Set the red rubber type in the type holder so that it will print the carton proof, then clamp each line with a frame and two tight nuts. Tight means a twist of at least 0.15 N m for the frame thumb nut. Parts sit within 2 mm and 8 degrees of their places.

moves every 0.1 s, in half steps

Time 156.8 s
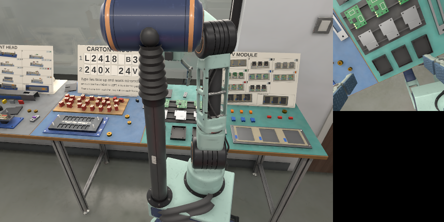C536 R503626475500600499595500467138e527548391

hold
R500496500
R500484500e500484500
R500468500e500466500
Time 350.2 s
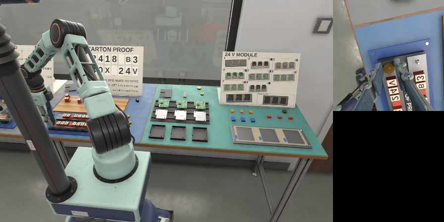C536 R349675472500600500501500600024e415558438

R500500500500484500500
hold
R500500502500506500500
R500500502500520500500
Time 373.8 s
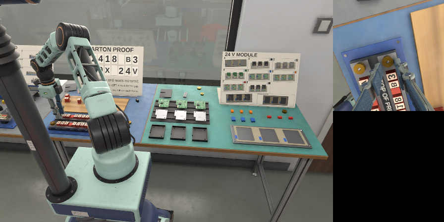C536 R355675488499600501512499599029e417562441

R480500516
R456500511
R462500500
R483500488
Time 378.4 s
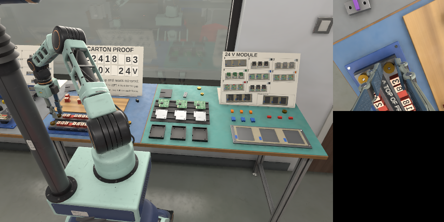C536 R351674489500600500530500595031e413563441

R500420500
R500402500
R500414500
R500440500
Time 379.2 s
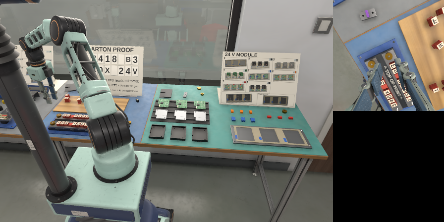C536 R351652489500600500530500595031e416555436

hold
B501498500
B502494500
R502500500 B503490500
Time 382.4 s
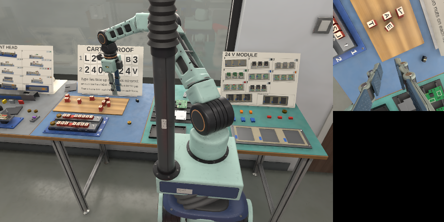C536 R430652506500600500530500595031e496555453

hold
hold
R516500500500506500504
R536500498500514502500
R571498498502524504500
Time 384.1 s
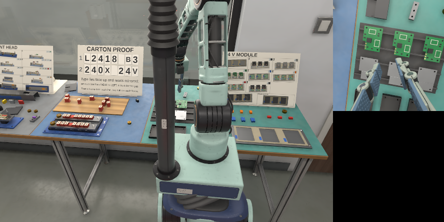C536 R511652504496599515597500526035e531527428

R623500500506544501500
R618500510506540499500
R608500525504536498500
R582498556502526498500
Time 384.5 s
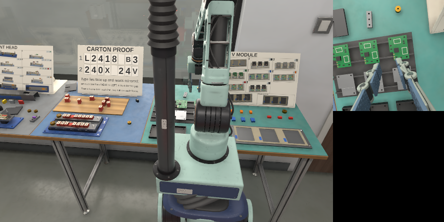C536 R534652505500598520600501499035e536526426

R556500585502516498500
R532502602502508498500
R520500607
R513498610
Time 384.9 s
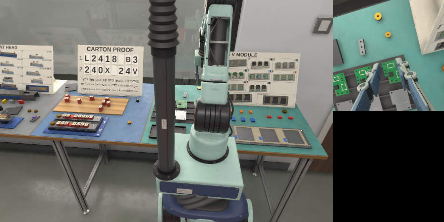C536 R546652527502598520599501487035e539534440

R511500610
R511500610
R512502606
R511512596
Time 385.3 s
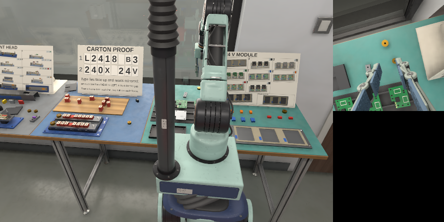C536 R549652551502598520599500488035e541548457

R509528580
R504550551
R501564524
R501554508
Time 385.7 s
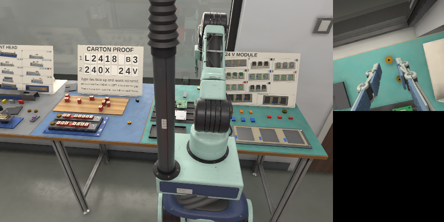C536 R550662563502598520599500488035e542561467

R500534502
R500516500
hold
hold
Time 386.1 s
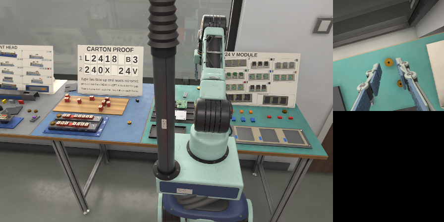C536 R550667563502598521599500488035e542563468

hold
R496508500
R494518499
R496534498
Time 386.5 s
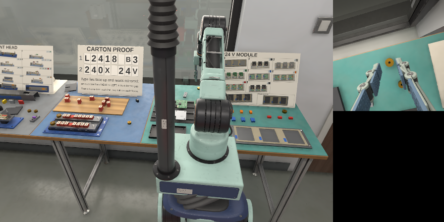C536 R550669563502598521599500488035e542564468

R498546500
R500554500
R500550500
R500538500
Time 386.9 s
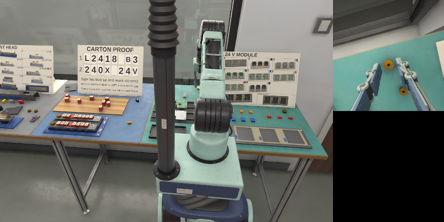C536 R550680563502598521599500488035e542569471

R500522500500500500480
R500510500
hold
hold
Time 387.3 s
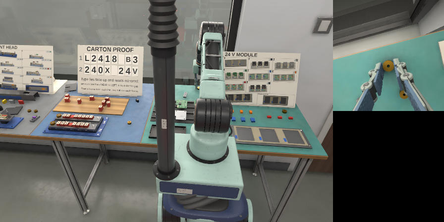C536 R550682563502598521599500488024e542570472

hold
hold
R500496500
R500482500
R500460500
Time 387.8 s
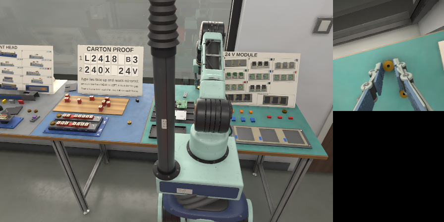C536 R549681563502598521599500488024e542569471

R500428500
R500404498
R499396490
R497404475
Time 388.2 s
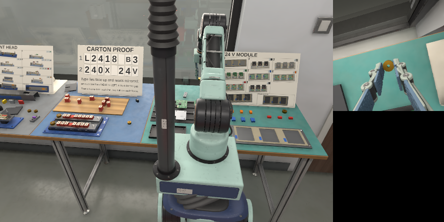C536 R549662562502598521599500488024e541560466

R492432447
R489462418
R488484400
R489496392
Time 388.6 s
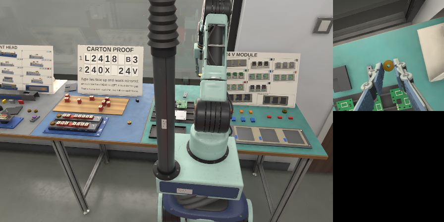C536 R547652546502598522599500488024e540544452

R487502390
R487502390
R485500389
R481500389498498500500
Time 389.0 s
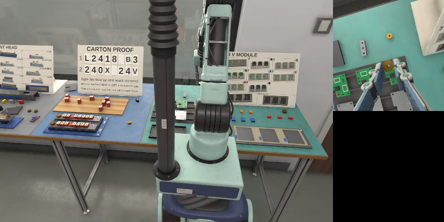C536 R544652522503598522599500488023e538531436

R462500399496488500500
R438500412496476500490
R411502437498462500500
R390502459498452500500
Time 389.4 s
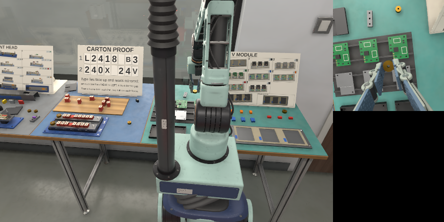C536 R531652503499598522600500505022e534525422

R378500474498446500500
R375500481498444502500
R373500481498442502500
R373500481500442502500
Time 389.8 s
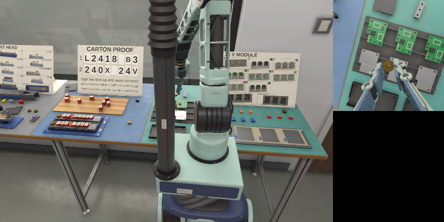C536 R505652498491598518589500545022e530525422

R375500481500442502500
R376500479500444502500
R376500479500444500500
R376500479500444500500
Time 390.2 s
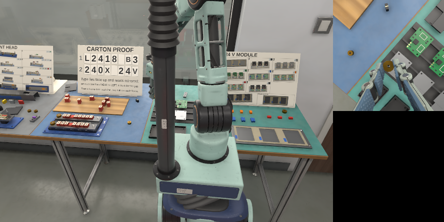C536 R477652493485598513562499579022e526527428

R375500481500444502500
R377500482500444502500
R378500480500444502500
R376500479500444502500
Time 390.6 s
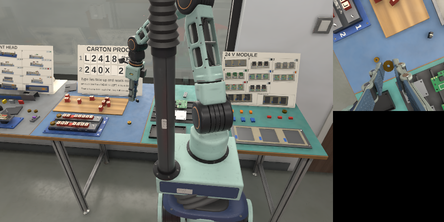C536 R450652489481598504523500597022e518533438

R378500480502444502500
R378500480502444502500
R378500480500446502500
R385506481500448502500
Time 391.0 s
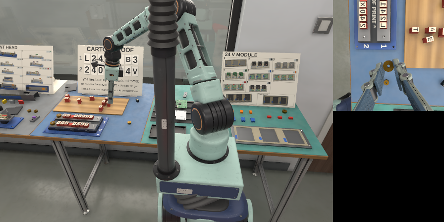C536 R423652485480598495481501598022e506545448

R409522485502458502500
R435542488502472502500
R466562496500486502500
R490572499
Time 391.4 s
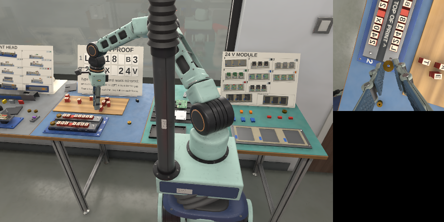C536 R408660482482598491458501591022e494557454

R500560500
R500538500502500500500
R500518502502500500500
hold
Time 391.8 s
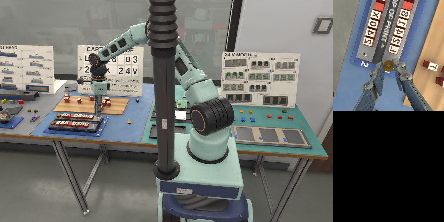C536 R408670482481598491458500591022e492561456

hold
hold
hold
R498504500
R496508500
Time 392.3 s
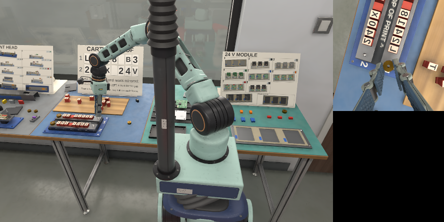C536 R408670482481598491458500591022e492561456

R496508500
R498504502
R498504502
R498504500
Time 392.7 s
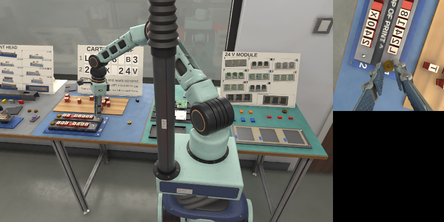C536 R407672482481598491458500591022e491562457

R498504498
R498504498
R500506500
R500506502
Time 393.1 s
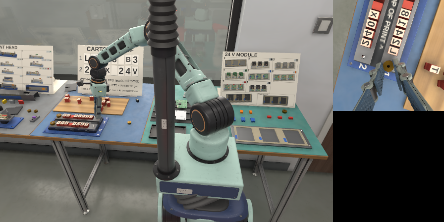C536 R407673482481598491458500591022e491563457

R500506500
R500506500
hold
hold
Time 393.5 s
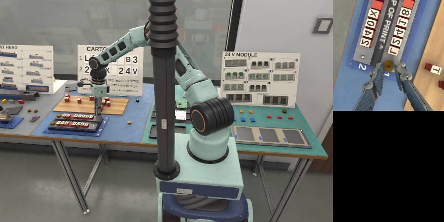C536 R407674482481598491458500591022e491564457

R500502502500500500510
R500502502500500500506
hold
R500500498
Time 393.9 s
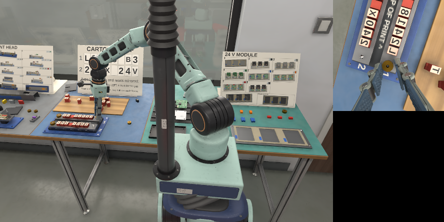C536 R407674482481598491458501591028e491564457

R500500498502500498500
R502500500505500491500
R502502500508500481500
R502502500511500475500
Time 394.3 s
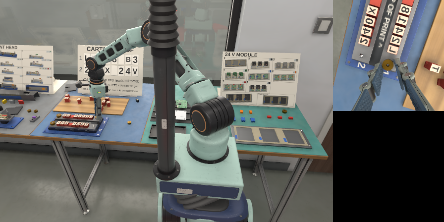C536 R407674482488599494458500591029e487564455

R502500500513500475492
R502500500508500485500
hold
hold
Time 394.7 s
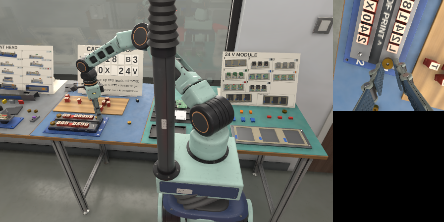C536 R407674482500600500458500591023e480566451

R502500500500508500500
R502500498500546500497
R502500496500588500500e490490485
R500500496500606500500
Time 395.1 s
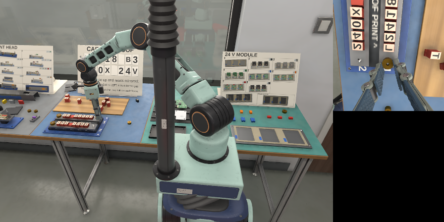C536 R408674482500600500480500598023e479564449

R500500496500610500500
R498500496500612500500
R498500496500598500506
R498500500500530500500
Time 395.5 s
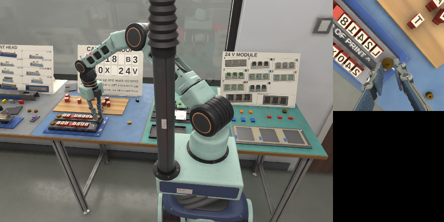C536 R407674481500600500565500576024e475562444

R496502504500456500500
R495504505500414500500
R493502505500410500500
R496500504500442500500
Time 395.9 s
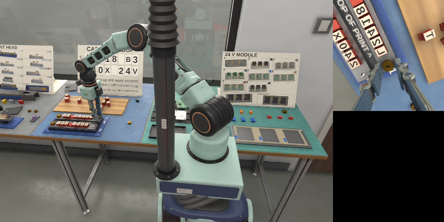C536 R406675482500600500521500598029e477565447

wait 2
R500500500500500500500
hold
R498500500
R489500495
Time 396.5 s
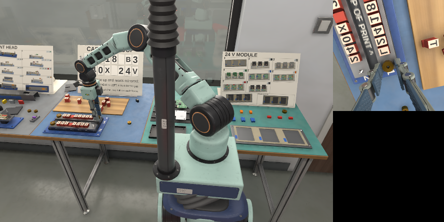C536 R406675482500600500512500599029e477565448

R483500490
R507500491
R535500490
R534500502
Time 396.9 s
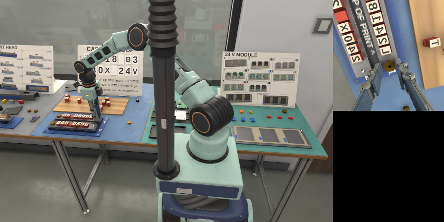C536 R408675481499600501512499599030e478563447

R514500514
R480500518
R459502509
R466500498
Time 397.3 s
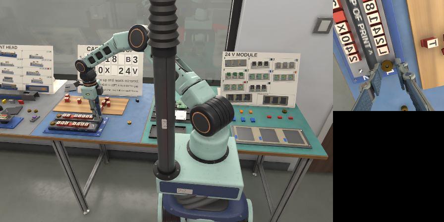C536 R405675482500600499512501599030e476567448

R489500487
R522500482
R541500491
R534500502
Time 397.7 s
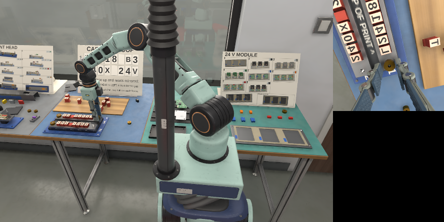C536 R408675481500600500512500599029e478563447

R513500514
R478500518
R459500509
R466500498
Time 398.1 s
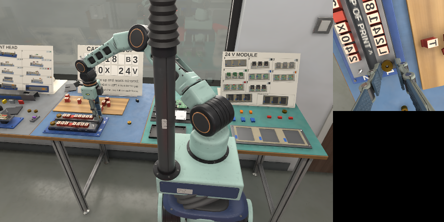C536 R405675482500600500512500599029e476566448

R487500486
R520500482
R541498491
R536498502
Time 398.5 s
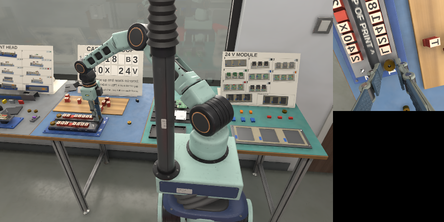C536 R408675481500600500512500599029e478563447

R512498516
R478502518
R459502509
R466502498
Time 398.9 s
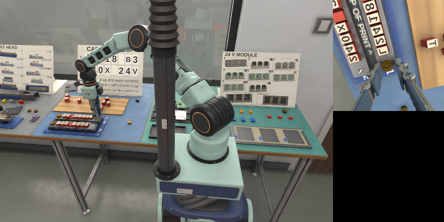C536 R405675482500600499512501599030e476567448

R487500486
R520500482
R541498491
R536500502
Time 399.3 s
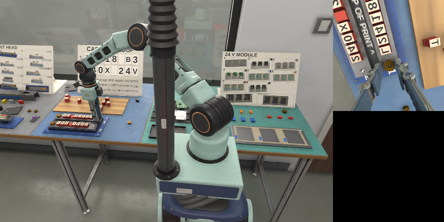C536 R408675481500600501512499599030e478563447

R513500514
R478500518
R459500509
R464500498
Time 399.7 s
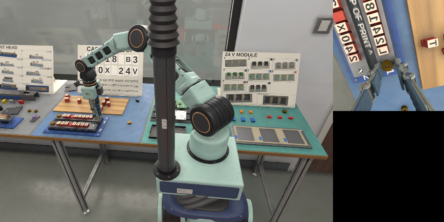C536 R405675483500600499512501599029e476567448

R489500487
R520500482
R539500491
R536500502
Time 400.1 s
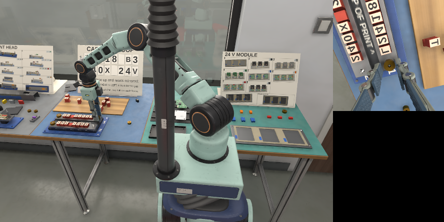C536 R408675481500600500512500599029e478563447

R512500516
R480500518
R459502509
R464500500
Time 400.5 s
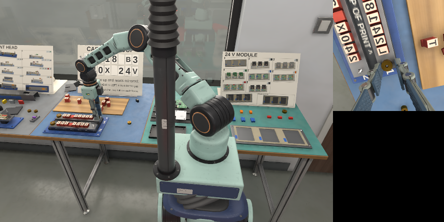C536 R405675483500600499512501599030e476567448

R487500486
R520500482
R541498491
R534500502500500500500
